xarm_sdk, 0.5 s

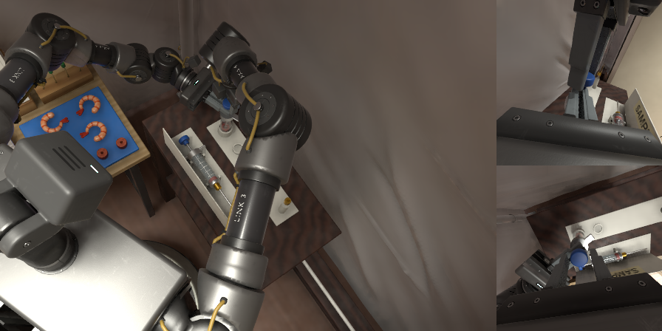R 581 31 184, 0 0 -100, -42 -91 0, 40. L 581 31 145, 1 -99 -10, -100 -1 0, 5. Base. Camera 70 -240 1248, 35 12 -93, 55 -83 10
right.set_servo_cartesian([581.1, 30.9, 184.1, -180.0, 0.1, -25.1])
right.set_gripper_position(311)
left.set_servo_cartesian([580.9, 30.9, 145.3, -179.8, -84.0, -89.8])
left.set_gripper_position(38)
base.move(0.0, 0.0, 0.0)

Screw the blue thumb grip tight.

right.set_servo_cartesian([581.3, 31.3, 184.2, -180.0, 0.1, -7.4])
right.set_gripper_position(2)
left.set_servo_cartesian([580.9, 30.9, 145.2, -179.5, -84.1, -90.1])
left.set_gripper_position(0)
